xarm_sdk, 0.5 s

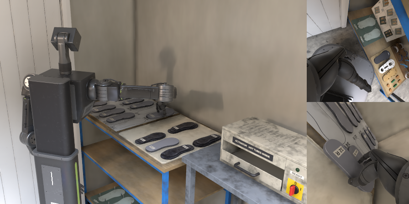R 493 -397 896, 13 -10 -99, 59 81 0, 33, tips 13 9 105, 13 71 106, 5 38 53, -8 36 47, -18 35 43. L 155 11 470, -3 -88 -48, -53 -39 75, 81, tips 13 10 103, 18 -89 104, 3 -90 105, -10 -90 102, -24 -88 86. Base. Camera -1580 -991 1804, 89 28 -36, 30 -95 0
right.set_servo_cartesian([492.6, -397.2, 896.4, -179.9, 9.6, 143.6])
right.set_gripper_position(343)
right.move_thumb(13.4, 9.1, 104.7)
right.move_index(12.9, 71.1, 105.8)
right.move_middle(5.5, 37.5, 52.8)
right.move_ring(-8.3, 36.2, 47.1)
right.move_little(-18.3, 35.0, 42.5)
left.set_servo_cartesian([154.8, 10.5, 470.4, 122.7, -26.9, -18.2])
left.set_gripper_position(850)
left.move_thumb(12.7, 10.4, 103.3)
left.move_index(17.7, -89.0, 104.3)
left.move_middle(3.4, -89.5, 105.2)
left.move_ring(-10.5, -90.1, 102.1)
left.move_little(-23.6, -87.9, 85.7)
base.move(0.0, 0.0, 0.0)

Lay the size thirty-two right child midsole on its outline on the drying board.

right.set_servo_cartesian([580.0, -369.6, 897.3, -180.0, 10.0, 143.6])
right.set_gripper_position(186)
right.move_thumb(14.0, 22.3, 103.6)
right.move_index(13.7, 57.8, 104.9)
right.move_middle(5.5, 37.0, 53.4)
right.move_ring(-8.5, 35.6, 47.0)
right.move_little(-17.8, 34.6, 42.8)
left.set_servo_cartesian([154.7, 10.5, 470.5, 122.6, -27.0, -18.1])
left.move_thumb(12.6, 10.3, 103.3)
left.move_ring(-10.6, -90.1, 102.1)
left.move_little(-23.7, -87.9, 85.7)
